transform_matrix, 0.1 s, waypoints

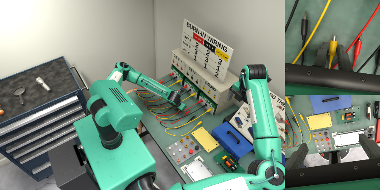R 644 -95 1216, 0 0 -100, 0 -100 0, 110. L 618 278 815, 39 10 -92, 24 -97 0, 22. Base. Camera 1 -417 2004, 29 60 -75, 86 -50 -7
right matrix: 1.000 0.000 -0.002 0.644 0.000 -1.000 -0.002 -0.095 -0.002 0.002 -1.000 1.216; gripper: 0.110
left matrix: 0.888 0.242 0.392 0.618 0.222 -0.970 0.096 0.278 0.403 0.002 -0.915 0.815; gripper: 0.022
base: 0.000 0.000 0.000

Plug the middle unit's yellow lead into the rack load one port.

right matrix: 1.000 0.000 -0.001 0.644 0.000 -1.000 -0.001 -0.095 -0.001 0.001 -1.000 1.216
left matrix: 0.891 0.240 0.386 0.618 0.218 -0.971 0.100 0.278 0.399 -0.005 -0.917 0.812
